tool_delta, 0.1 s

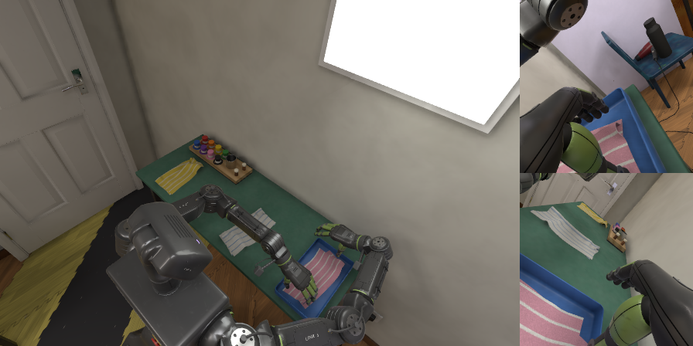R 318 994 579, -26 94 24, -70 -35 62, 96, tips 15 -12 123, 21 104 125, 4 106 126, -13 106 122, -28 103 103. L 190 1035 394, 20 96 -17, -73 26 64, 81, tips 15 5 124, 21 -92 126, 4 -91 126, -12 -92 122, -27 -92 108. Base. Camera 1076, 3 72 69, 100 -5 0

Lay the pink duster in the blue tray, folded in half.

R500490497500500500500t500500500i500502500m500500500r500499500l499501499 L495500497498500500495t500494501i500500500m500500500r500500500l499498499 B500500500
